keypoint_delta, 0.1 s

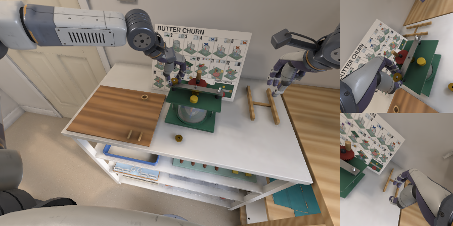R 317 300 348, 0 100 0, 28 0 96, 36, tips 15 22 124, 23 72 126, 6 72 125, -10 41 66, -21 39 59. L 16 351 445, 0 100 0, -79 0 -62, 21, tips 15 -30 124, 23 -65 125, 6 -67 125, -10 -41 57, -21 -40 52. Base. Head 12 51. Camera 532, 0 77 64, 100 0 0

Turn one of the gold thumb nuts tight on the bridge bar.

R500500500498500495500500504t500500500i500500500m500500500r500500500l500500499 L499500501507500518494500482t499485496i499508498m500509497r500499499l500499499 B500500500
